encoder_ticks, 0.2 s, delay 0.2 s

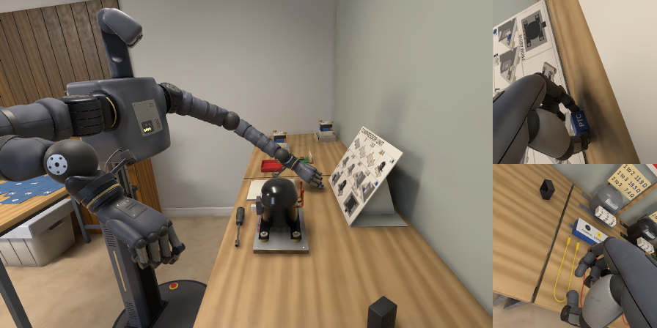R joints 84 102 -92 116 76 -47 20, 430 -480 233, 0 0 -100, 100 0 0, 10, tips 17 29 106, 17 65 108, 6 43 75, -10 40 66, -22 39 60. L joints 51 47 -83 60 36 1 -23, 688 381 14, 67 37 -64, -48 88 0, 17, tips 15 -25 124, 16 -69 125, 6 -44 74, -10 -40 66, -22 -39 59. Torso joints 766. Base. Camera 712 -806 538, -28 90 -32, 96 27 -8
3001,3203,1003,3367,2909,1513,2278,10,17,29,106,17,65,108,6,43,75,-10,40,66,-22,39,60,2630,2584,1102,2729,2460,2063,1792,17,15,-25,124,16,-69,125,6,-44,74,-10,-40,66,-22,-39,59,766,0,0,2048

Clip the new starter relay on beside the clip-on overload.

3001,3203,1003,3366,2909,1513,2278,10,17,29,106,17,65,108,6,43,75,-10,40,67,-21,39,61,2630,2584,1102,2729,2461,2063,1792,0,16,-32,123,16,-62,124,6,-44,73,-10,-40,64,-21,-39,59,766,0,0,2048
